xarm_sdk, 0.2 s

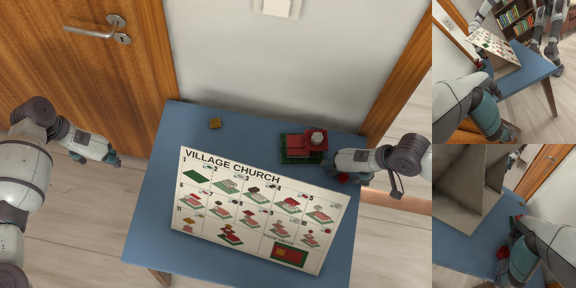R 601 -316 14, 0 1 -100, 60 80 0, 27, tips 24 25 133, 25 91 135, 9 54 93. L 810 339 95, 0 0 -100, 40 92 0, 50, tips 21 -10 153, 21 -106 155, 9 -54 93. Base. Camera 227 138 1449, 37 -8 -93, -28 -96 -2
right.set_servo_cartesian([601.2, -315.7, 13.6, 179.8, -0.4, 142.8])
right.set_gripper_position(191)
right.move_thumb(24.3, 25.3, 133.3)
right.move_index(24.7, 90.7, 135.1)
right.move_middle(8.6, 54.3, 92.8)
left.set_servo_cartesian([809.7, 339.1, 95.2, 179.9, 0.3, 156.3])
left.set_gripper_position(358)
left.move_thumb(21.2, -9.6, 153.0)
left.move_index(21.3, -106.0, 154.5)
left.move_middle(8.5, -54.4, 92.9)
base.move(0.0, 0.0, 0.0)

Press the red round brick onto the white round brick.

right.set_servo_cartesian([601.2, -315.7, 6.6, 179.8, -0.3, 142.8])
right.set_gripper_position(192)
right.move_thumb(24.4, 24.8, 133.3)
right.move_index(24.7, 90.6, 135.1)
right.move_middle(8.6, 54.1, 92.3)
left.set_servo_cartesian([809.9, 339.1, 95.2, 180.0, 0.3, 156.3])
left.set_gripper_position(356)
left.move_thumb(21.0, -9.3, 153.1)
left.move_index(21.8, -106.3, 154.5)
left.move_middle(8.5, -54.2, 92.1)
base.move(-0.1, 0.1, 0.0)
